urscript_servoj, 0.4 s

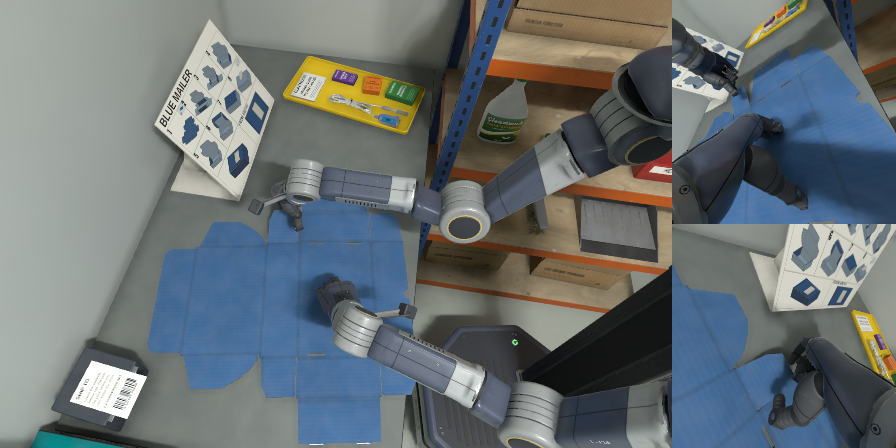R joints -2 48 19 44 -35 -74 54, 634 -314 837, -8 16 -98, 47 -86 -18, 31, tips 16 17 107, 15 82 108, 6 44 75, -10 40 66, -22 39 59. L joints -18 36 -11 56 35 -70 -56, 508 -83 819, 0 3 -100, -20 98 3, 96, tips 15 12 123, 21 -106 124, 4 -105 125, -13 -107 122, -28 -104 102. Torso joints 634. Base. Camera 549 269 1760, -2 -52 -85, -100 3 1
servoj([-0.0405, 0.8380, 0.3368, 0.7684, -0.6135, -1.2831, 0.9341]) # right
rq_move(172) # right
set_thumb([0.016, 0.017, 0.107]) # right
set_index([0.015, 0.082, 0.108]) # right
set_middle([0.006, 0.044, 0.075]) # right
set_ring([-0.010, 0.040, 0.066]) # right
set_little([-0.022, 0.039, 0.059]) # right
servoj([-0.3127, 0.6277, -0.1962, 0.9817, 0.6102, -1.2185, -0.9755]) # left
rq_move(0) # left
set_thumb([0.015, 0.012, 0.123]) # left
set_index([0.021, -0.106, 0.124]) # left
set_middle([0.004, -0.105, 0.125]) # left
set_ring([-0.013, -0.107, 0.122]) # left
set_little([-0.028, -0.104, 0.102]) # left
set_torso([0.634])
set_base([0.000, 0.000, 0.0000])

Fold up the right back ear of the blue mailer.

servoj([-0.1150, 0.8128, 0.3150, 0.8988, -0.5860, -1.3618, 0.8565]) # right
rq_move(181) # right
set_thumb([0.016, 0.017, 0.106]) # right
set_index([0.016, 0.074, 0.107]) # right
set_little([-0.021, 0.039, 0.060]) # right
servoj([-0.3236, 0.6458, -0.2057, 0.9362, 0.5866, -1.2164, -0.9553]) # left
set_middle([0.001, -0.115, 0.125]) # left
